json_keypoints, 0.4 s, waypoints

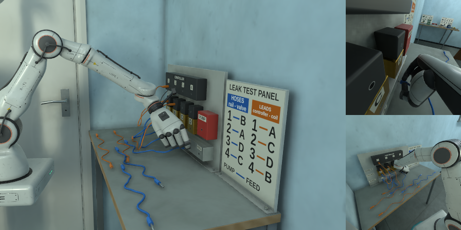R 747 26 45, 44 11 -89, 23 -97 0, 0, tips 18 54 154, 26 79 158, 9 64 89, -15 62 79, -31 60 72. Base. Camera 545 -1130 436, 12 97 -21, 99 -12 2
{"arm": {"points": [694.3, 13.0, 151.6, 745.1, 35.4, 44.7, 749.7, 16.0, 44.7], "thumb": [18.1, 54.3, 154.2], "index": [25.7, 79.2, 157.9], "middle": [9.5, 64.2, 88.9], "ring": [-14.5, 61.5, 78.7], "little": [-31.5, 59.5, 71.6]}, "base": [0.0, 0.0, 0.000]}

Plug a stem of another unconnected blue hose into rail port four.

{"arm": {"points": [695.7, 13.1, 150.6, 746.5, 35.6, 43.8, 751.1, 16.2, 43.8], "thumb": [28.9, 80.2, 139.0], "index": [31.8, 52.3, 138.8], "middle": [9.5, 64.2, 89.1], "ring": [-14.7, 61.8, 78.3], "little": [-31.2, 59.4, 71.7]}, "base": [0.7, 0.2, 0.001]}
